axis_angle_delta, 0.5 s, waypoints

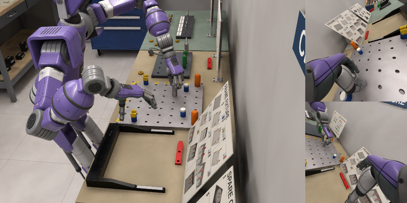R 388 -383 243, 14 10 -98, 81 56 17, 96, tips 15 -12 123, 21 106 124, 4 106 125, -13 107 122. L 472 92 64, 0 1 -100, -61 80 0, 31, tips 15 -24 124, 24 -70 125, 7 -70 125, -10 -40 66. Base. Camera 626 -1335 924, -15 82 -55, 99 15 -6

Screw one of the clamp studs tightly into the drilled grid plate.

right position: 0.0 0.0 0.0; thumb: 0.0 0.0 0.0; index: 0.0 0.0 0.0; middle: 0.0 0.0 0.0; ring: 0.0 0.0 0.0
left position: 0.0 0.0 0.0; rotation: 0.00 0.00 1.00 34.2; thumb: 0.0 0.0 0.0; index: 0.0 -0.1 0.0; middle: 0.0 -0.1 0.0; ring: 0.0 0.0 0.0
base: 0.0 0.0 0.0
